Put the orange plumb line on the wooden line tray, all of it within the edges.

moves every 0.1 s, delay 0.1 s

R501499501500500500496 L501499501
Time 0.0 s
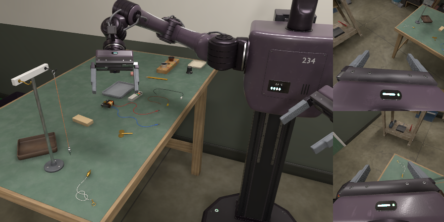C530 R463594444508561421402493484110e504578553 L575595391420558482478500598110e695588397

R500498502500501500500
R498497504500503500485
R494495507500507500500
R489492510500510499470
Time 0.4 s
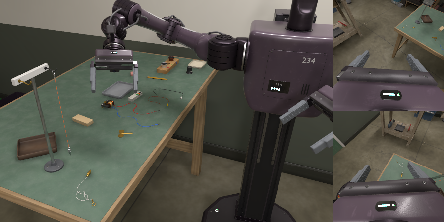C530 R462594445506561421401493487103e505578553 L574595391420558482478500598110e695588397

R485490512500514499500
R482489514500517499482
R481489514500518499500
R480489512500518499482
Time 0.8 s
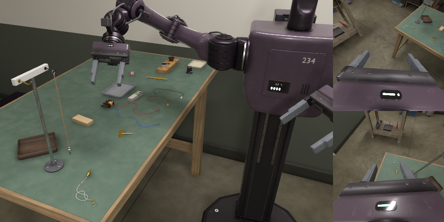C530 R453589451487561422401495513064e508578556 L574595391420558482478500598110e695588397

R480491510500518499500
R480492509500519499483e498499498
R480492507500519499500
R481492505500518499488
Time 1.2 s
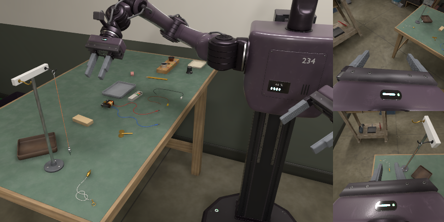C530 R444586455467562429409497540032e508577555 L574595391420558482478500598110e695588397

R481494504500518499500
R481495503500519499500
R481495501500519499500
R482497499500518499500
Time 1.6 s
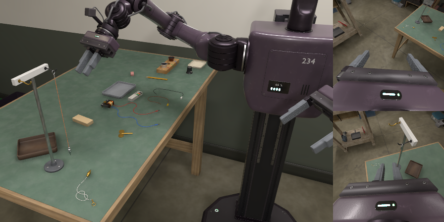C530 R435584455450563441423499564022e504572552 L574595391420558482478500598110e695588397

R484497499500517499500
R486498498500515499500
R490499498500511499500e491486490
R494499499500507500500e496486493
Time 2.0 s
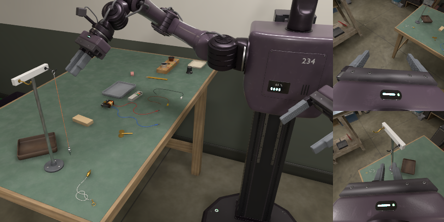C530 R428583454439564453439500579022e500567548 L574595391420558482478500598110e695588397

R498499500500504500500e499489496 L502500501
Re499496498
R501498501
hold
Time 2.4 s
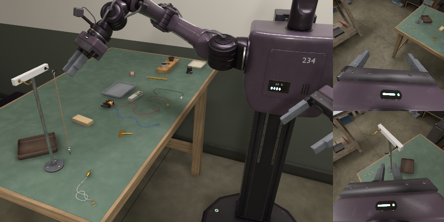C530 R427583454438564456442500582022e499564547 L575595391420558482478500598110e695588397

hold
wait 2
R503498501
hold
R503498501
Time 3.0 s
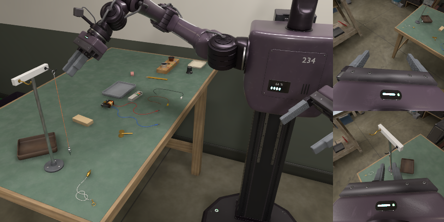C530 R427583454438564455442500582022e500564547 L574595391420558482478500598110e695588397

hold
hold
R499500500
R495501499501500500496
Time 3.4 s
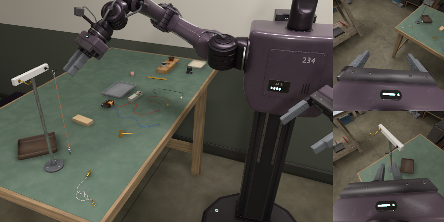C530 R427583454438564455442500582022e499564547 L575595391420558482478500598110e695588397

R491502497501500499500
R488504495501500498494
R488505494502500498500
R489505494502500499500
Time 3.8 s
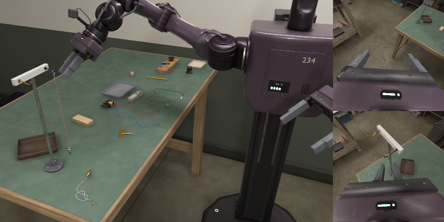C530 R422585452439567457442500581016e496563543 L574595391420558482478500598110e695588397

R492503495501500499500
R496501497
R499500499
hold
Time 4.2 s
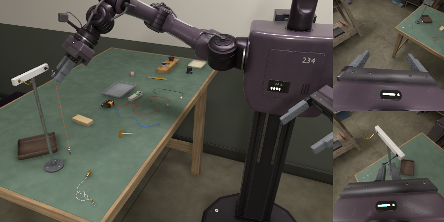C530 R419586450440568458442500581016e493563540 L574595391420558482478500598110e695588398

hold
R501499501500500500484
hold
hold
hold
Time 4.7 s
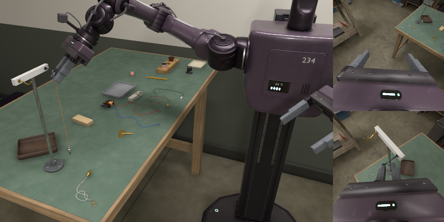C530 R418587450440568458442500581016e493563540 L574595391420558482478500598110e695588397

hold
hold
hold
hold
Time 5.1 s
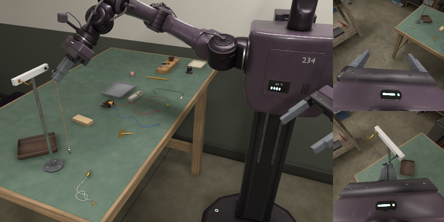C530 R418586450440568458442500581002e493563540 L575595391420558482478500598110e695588397

R504497500
R506495499
R507494498
R508493498e501493498
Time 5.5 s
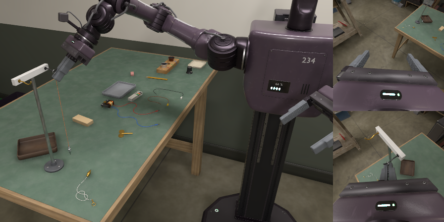C530 R419586449440568458442500582002e493563540 L574595391420558482478500598110e695588397

R510492499e503492500
R512492500e504492501
R515492501e508488503
R517490501e511485505
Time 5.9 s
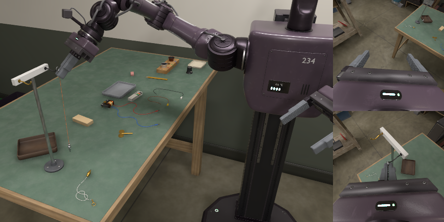C530 R424583448440568458442500582001e496558541 L574595391420558482478500598110e695588397

R516481503498500502500e511489506
R513472505497500504500e512490507
R507467509497499504500e512491507
R502468512497499504500
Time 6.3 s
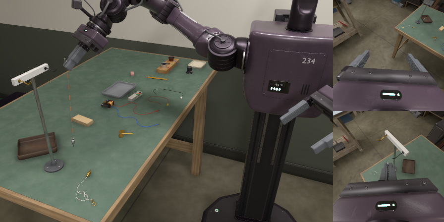C530 R430574450438565456442500581001e501553544 L575595391420558482478500598110e695588397

R498473513497499504500
R495478514497499504500
R486485516498498502500
R475492519499498501500
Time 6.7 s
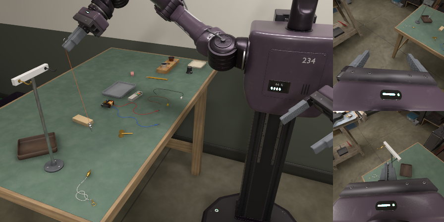C530 R427563455435559452440500580001e504554547 L574595391420558482478500598110e695588397

R463497520
R456499520500499501500
R452501518500499501500
R452503517500499500500
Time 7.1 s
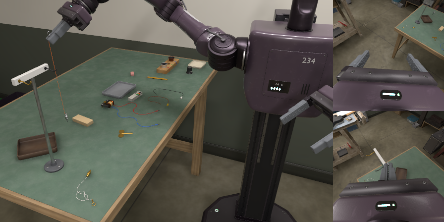C530 R413562463436559450439500579001e503554545 L574595391420558482478500598110e695588397

R453509514501499499500
R456515510501499499500
R466521504502499498500
R477525499503499497500
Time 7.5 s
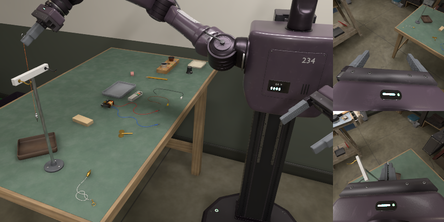C530 R391566469438561450437500578001e495552537 L574595391420558482478500598110e695588397

R486527496503499497500
R491527496503499497500
R496521498
R500514499501500499500
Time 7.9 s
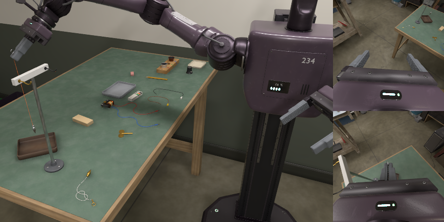C530 R383578467442566451435500576001e490553530 L574595391420558482478500598110e696588398

R502506500
L502499501
R502499501
R502499501
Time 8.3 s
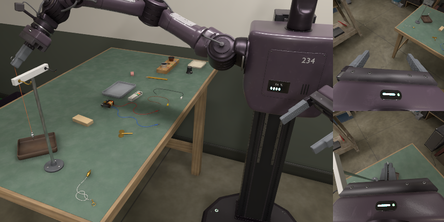C530 R382582467443567452435500576001e489554530 L575595391420558482478500598110e696588398

hold
R501500501
R498506500
R495513498
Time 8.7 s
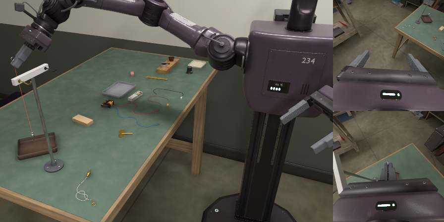C530 R382583467443567452435500576001e489555530 L575595391420558482478500598110e696588398

R494517498
R495516499
R499515500
R503514501
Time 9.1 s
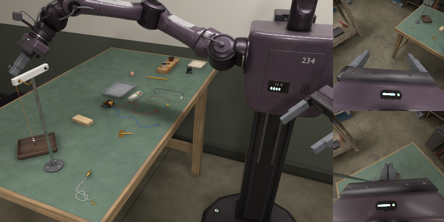C530 R379590466443567452435500576001e487557529 L574595391420558482478500598110e695588398

R505513502
R506514503
R507514503500499500500
R507515503
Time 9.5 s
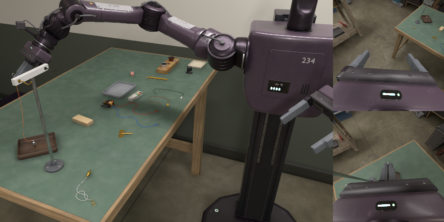C530 R381597466443567452435500576001e488560533 L575595391420558482478500598110e696588398

R506516502e500510505
R505519502e500509504
R503527501e500508503
R502536501
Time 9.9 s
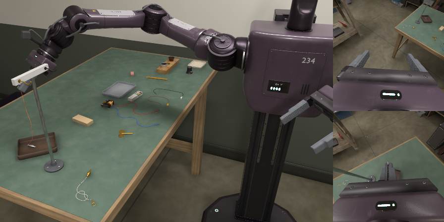C530 R383606467444567452435500576001e489563535 L575595391420558482478500598110e695588398

R501541500
R501543501
R503544502
R506544502
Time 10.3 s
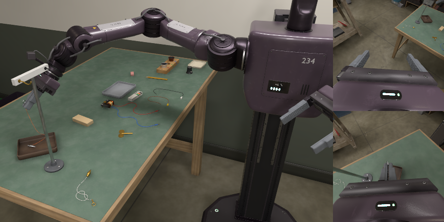C530 R382625467444567452435500576002e488567536 L574595391420558482478500598110e695588397

R507543503
R507543504
R506541503e494513495
R506538502
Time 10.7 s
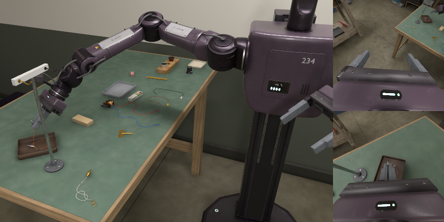C530 R385645468444567452435500576002e487572535 L575595391420558482478500598110e696588398

R505529502
R504520502
R503509502
hold
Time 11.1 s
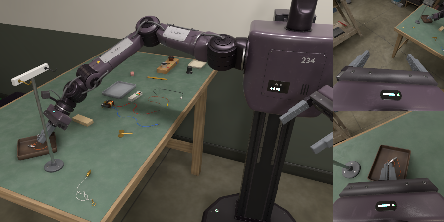C530 R386657468444567452435500576002e486574533 L574595391420558482478500598110e696588398

hold
R501499501500500500518
hold
hold
hold
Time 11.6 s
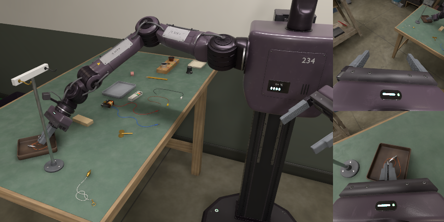C530 R386657469444567452435500576006e485574533 L575595391420558482478500598110e696588398

hold
hold
R502496501
R503491501
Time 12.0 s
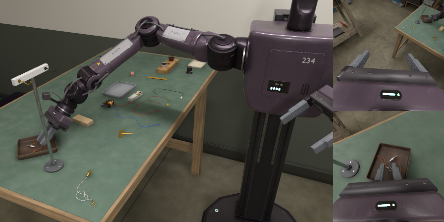C530 R386657469444567452435500576020e486574533 L575595391420558482478500598110e696588398

R504482503500500500540
R507472506500500500540
R513464510500500500540
R518458515500500500540e521486522
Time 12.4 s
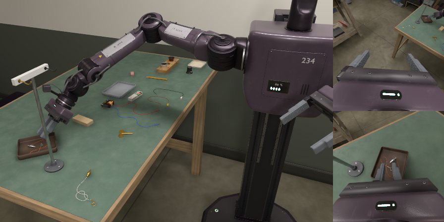C530 R389646471444567452435500576028e490569539 L574595391420558482478500598110e696588398

R520458517500500500540e523487522
R519465516500500500540
R515475513500500500540
R511484508500499500540
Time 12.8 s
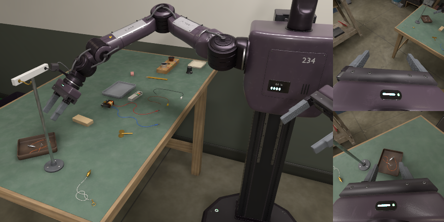C530 R396632477443567452435500576062e498564546 L575595391420558482478500598110e696588398

R506491505500499500540
hold
R502498501
hold
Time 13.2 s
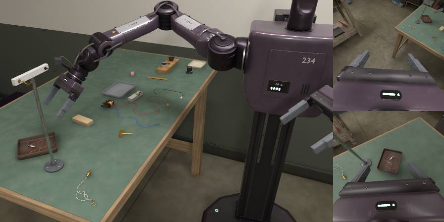C530 R398629479444567452435500576110e502562548 L574595391420558482478500598110e695588397

hold
hold
hold
hold
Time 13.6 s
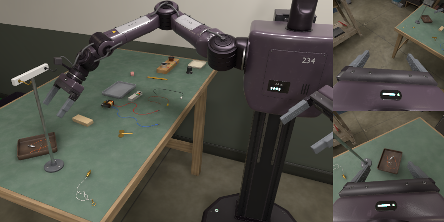C530 R398629479444567452435500576110e502562548 L575595391420558482478500598110e695588398

hold
R501499501
hold
hold
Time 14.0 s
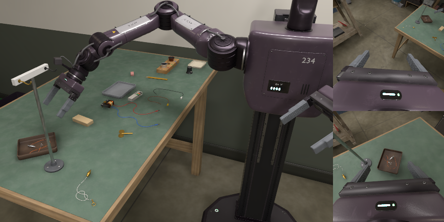C530 R398629479444567452435500576110e502562548 L575595391420558482478500598110e695588398

done
